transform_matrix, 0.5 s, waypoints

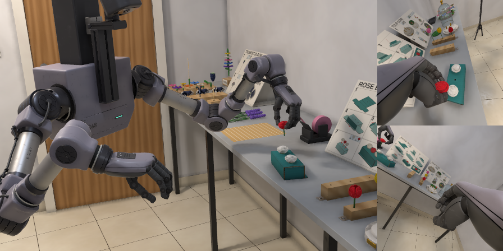R 560 -308 990, 32 27 -91, 69 59 42, 19, tips 15 30 124, 22 64 125, 5 64 126, -12 64 122, -32 65 109. L 536 417 954, -13 -13 -98, -97 20 10, 26, tips 14 -25 124, 22 -66 125, 5 -66 125, -12 -42 57, -28 -40 52. Base. Camera 1181 -1003 1419, -58 77 -28, 81 59 -6
right matrix: -0.648 0.689 0.324 0.560 0.761 0.587 0.275 -0.308 -0.001 0.425 -0.905 0.990; gripper: 0.019; thumb: 0.015 0.030 0.124; index: 0.022 0.064 0.125; middle: 0.005 0.064 0.126; ring: -0.012 0.064 0.122; little: -0.032 0.065 0.109
left matrix: -0.185 -0.974 -0.132 0.536 -0.970 0.203 -0.134 0.417 0.157 0.103 -0.982 0.954; gripper: 0.026; thumb: 0.014 -0.025 0.124; index: 0.022 -0.066 0.125; middle: 0.005 -0.066 0.125; ring: -0.012 -0.042 0.057; little: -0.028 -0.040 0.052
base: 0.000 0.000 0.000

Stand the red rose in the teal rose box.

right matrix: -0.649 0.689 0.324 0.560 0.761 0.587 0.275 -0.308 -0.001 0.425 -0.905 0.989; index: 0.022 0.065 0.125; middle: 0.005 0.063 0.125; ring: -0.013 0.065 0.121
left matrix: 0.133 -0.991 0.012 0.559 -0.952 -0.131 -0.278 0.385 0.278 0.025 -0.960 0.944; gripper: 0.011; thumb: 0.016 -0.030 0.123; index: 0.022 -0.062 0.124; middle: 0.005 -0.065 0.124; ring: -0.011 -0.041 0.057; little: -0.027 -0.039 0.052
